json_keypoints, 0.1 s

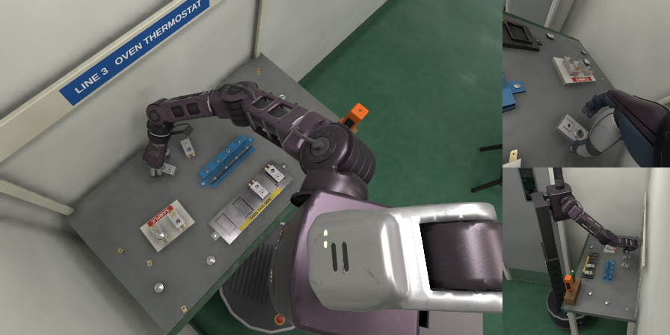R 478 -224 867, -1 0 -100, 11 99 0, 48, tips 12 9 105, 20 70 105, 6 70 105, -8 34 55, -18 32 50. Base. Camera 195 41 1824, 1 -32 -95, -97 -23 6
{"arm": {"points": [479.1, -223.8, 986.6, 474.6, -257.7, 866.6, 482.1, -189.8, 866.6], "thumb": [12.4, 8.7, 104.6], "index": [19.9, 69.8, 105.3], "middle": [5.8, 69.6, 105.4], "ring": [-8.4, 33.5, 55.4], "little": [-18.1, 32.3, 49.9]}, "base": [0.0, 0.0, 0.000]}

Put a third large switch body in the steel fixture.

{"arm": {"points": [479.1, -223.5, 985.4, 474.5, -257.4, 865.5, 482.1, -189.7, 865.4], "thumb": [12.4, 8.8, 104.6], "index": [19.8, 69.6, 105.3], "middle": [5.8, 69.4, 105.4], "ring": [-8.4, 33.6, 55.9], "little": [-17.4, 32.4, 49.4]}}
